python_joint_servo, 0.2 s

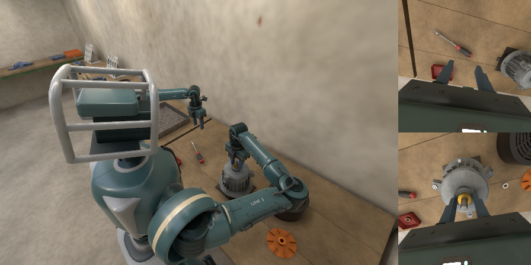R joints 81 21 -82 96 -98 95 -106, 446 -41 193, 0 1 -100, 0 -100 -1, 39. L joints 103 54 -99 98 -82 90 -137, 477 276 257, 1 -1 -100, 0 -100 1, 50. Torso joints 442. Base. Camera -29 -423 869, 46 64 -61, 76 -64 -10
right.servo_j([1.413, 0.374, -1.427, 1.674, -1.702, 1.660, -1.855])
right.gripper.move(0.039)
left.servo_j([1.799, 0.948, -1.726, 1.712, -1.436, 1.566, -2.387])
left.gripper.move(0.050)
torso.move(0.442)
base.move(0.000, 0.000, 0.000)

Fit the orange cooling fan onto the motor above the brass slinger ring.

right.servo_j([1.446, 0.372, -1.403, 1.676, -1.668, 1.693, -1.849])
